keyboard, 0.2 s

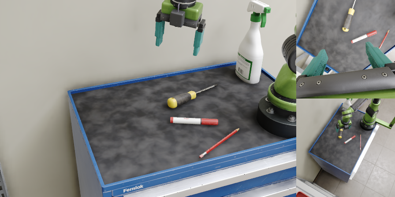R 78 445 973, -6 99 13, 93 10 -36, 94. Camera 672, 0 53 85, 100 0 0

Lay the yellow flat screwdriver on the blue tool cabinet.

-
